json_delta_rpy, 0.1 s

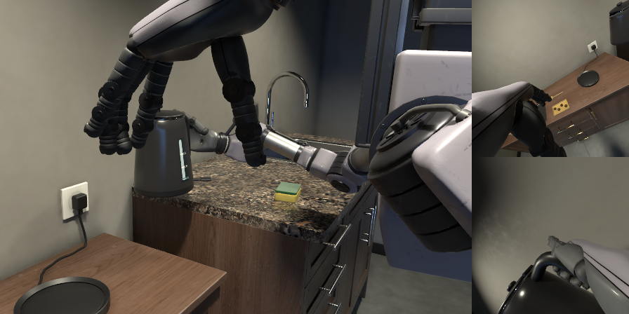R 611 -383 216, 24 94 25, 96 -27 9, 0, tips 55 100 78, 22 54 87, 5 47 80, -11 43 73, -29 49 72. L 251 287 334, 0 0 -100, -100 0 0, 96, tips 15 12 123, 26 -105 124, 5 -106 125, -16 -106 122, -40 -102 103. Base. Camera 104 594 408, 31 -92 -24, -94 -33 5

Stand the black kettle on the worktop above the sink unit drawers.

{"base": {"forward": 3.7, "left": -28.4, "turn_left": -2.3}}
